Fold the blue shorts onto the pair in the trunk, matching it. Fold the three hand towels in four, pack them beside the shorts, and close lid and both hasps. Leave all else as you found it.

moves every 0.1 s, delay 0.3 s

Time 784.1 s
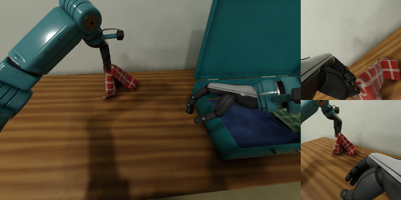C545 R531558296439577479467500594020t515529624i521564625m504565625e631540250 L453553360494600500524501403000t515463625i522450625m504449626e411539295 E500546

L511474476500516507500e492468491
L510475477501516508500e493469490
L510476477501515508500e497471491
L509477478502515509500e497473490
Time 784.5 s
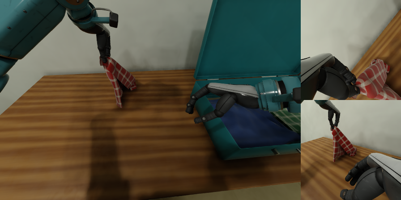C545 R531558296439577479467500594020t515529624i521564625m504565625e631540250 L458540349485599501499501400000t515463625i522450625m504449626e408526293 E500546

L509479479503515509500e498477491
Re500499500 L508479479503515509500e498479491
L507481479503514509500e499479490
L507482480503514509500e499482491
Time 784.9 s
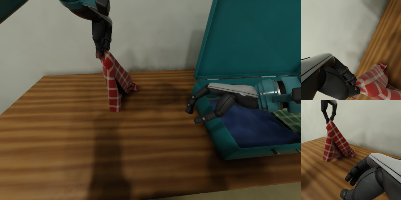C545 R531558296439577479467500595020t515529624i521564625m504565625e631540250 L461530340474596509476502403000t515463625i522450625m504449626e406514289 E500546

L506484482503513508500e500488494
L505487485502512507500e500491495
L503492490502509506500
L502494493501507504500
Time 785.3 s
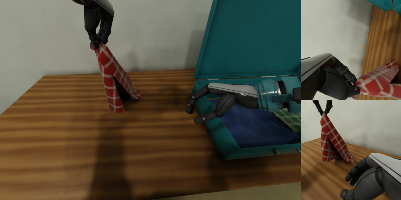C545 R531558296439577479467500594020t515529624i521564625m504565625e631540250 L464521331464591520456502410000t515463625i522450625m504449626e405505285 E500546

hold
L501498498500501501500
hold
hold
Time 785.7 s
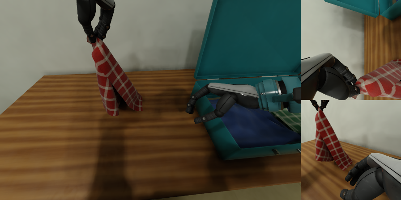C545 R531558296439577479467500595020t515529624i521564625m504565625e631540250 L465517326460587528443500418000t515463625i522450625m504449626e405502283 E500546

hold
R500499500 L499499500
R500495499e499499499 L500495499e502501502
R500488499501500500500e498496499 L500488498501500500500e504498503
